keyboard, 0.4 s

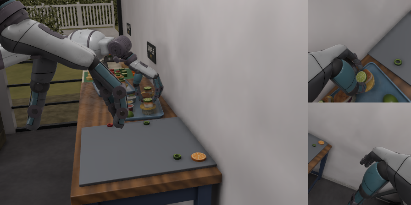R -139 184 466, 1 100 0, 100 -1 9, 119, tips 21 -14 152, 30 130 154, 6 130 155. L -43 410 1266, -1 100 0, -100 -1 9, 41, tips 21 -27 153, 34 -89 155, 9 -89 155. Camera 496, -1 33 94, 100 3 0

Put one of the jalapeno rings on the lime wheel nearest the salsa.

L> r2 z7 index 0 -1 0
